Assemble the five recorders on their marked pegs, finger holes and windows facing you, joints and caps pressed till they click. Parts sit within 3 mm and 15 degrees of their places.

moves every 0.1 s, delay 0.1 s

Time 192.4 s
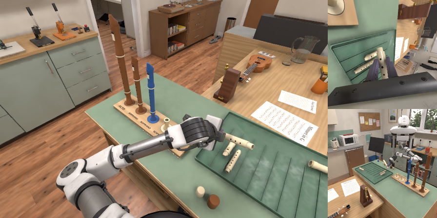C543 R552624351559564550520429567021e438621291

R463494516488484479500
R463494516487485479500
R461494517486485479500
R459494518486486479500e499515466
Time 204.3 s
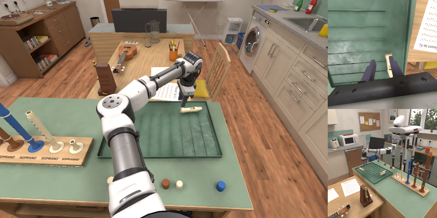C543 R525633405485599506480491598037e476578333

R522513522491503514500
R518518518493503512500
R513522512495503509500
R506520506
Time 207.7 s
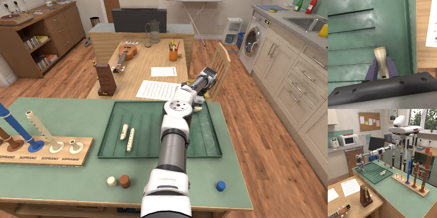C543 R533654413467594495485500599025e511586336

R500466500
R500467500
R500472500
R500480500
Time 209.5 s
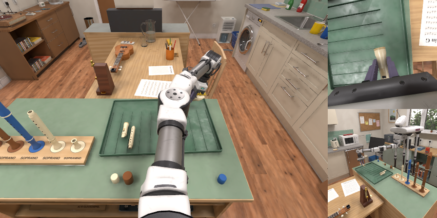C543 R533636413467594495485500599025e508578337

B480530479
B478532476
B476534474
B475537473
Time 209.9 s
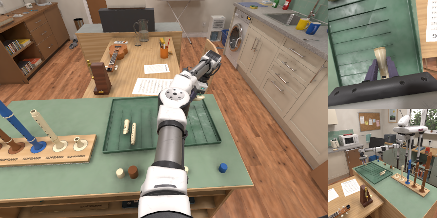C543 R533636413467594495485500599025e509578337

B474539472
B472541471
B471543469
B470544468
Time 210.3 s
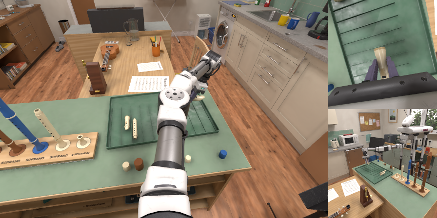C543 R533636413467594495485500599025e508578335

B470545467
B469546467
B469547466
B469547466
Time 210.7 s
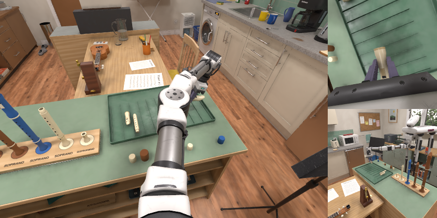C543 R533636413467594495485500599025e508578335

B469547466
B469546467
B469546467
B470545467
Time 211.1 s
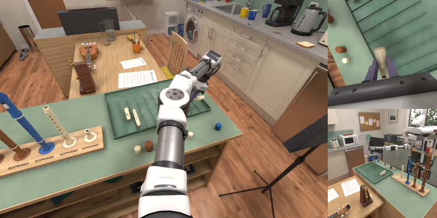C543 R533636413467594495485500599025e508578335

B471544468
B471542469
B472541471
B473539472
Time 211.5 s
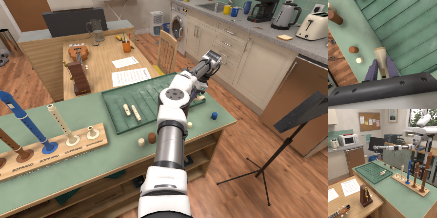C543 R533636413467594495485500599025e508578336

B475537473
B477535474
B478532476
B480530479
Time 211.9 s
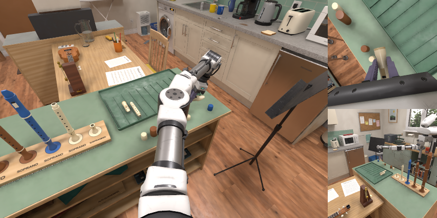C543 R533636413467594495485500599025e508578336

B482527481
B484524483
B486520485
B488517487
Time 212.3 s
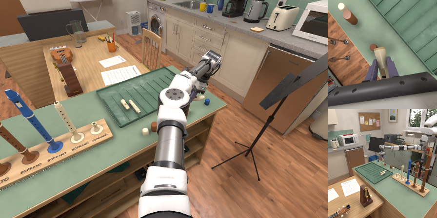C543 R533636413467594495485500599025e509578336

B490513490
B493510493
B495507495
hold
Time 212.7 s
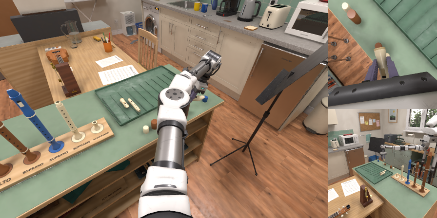C543 R533636413467594495485500599025e509578337

hold
hold
hold
hold
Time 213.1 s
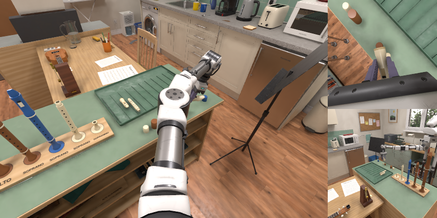C543 R533636413467594495485500599025e508578337

R492496496
R484493492
R473488488502498500500
R465485485504496501500
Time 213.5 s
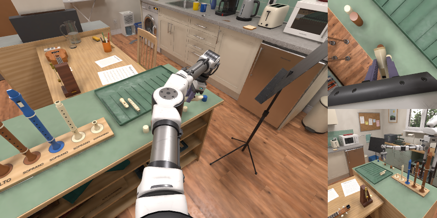C543 R527633410467594496485498599025e497577337

R458482482508492501500e438488491
R455480481511489502500
R453479480514487502500
R453479481516486501500
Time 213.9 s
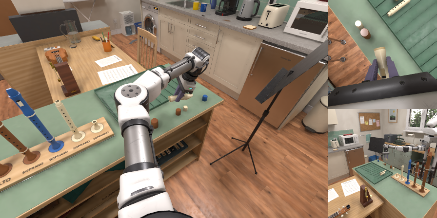C543 R511625403464593505473485595025e470571331

R452480481518484500500e444488472
R453479481520483500500
R454479481521483499500
R454480482521483497500
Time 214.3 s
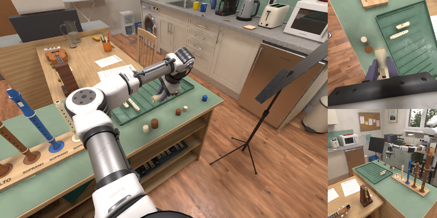C543 R491617395461589522453460579025e447568317

R455480483522483496500e457497460
R456480483522483495500e461500459
R457479483523484494500e464502456
R458481484523484493500e467508455
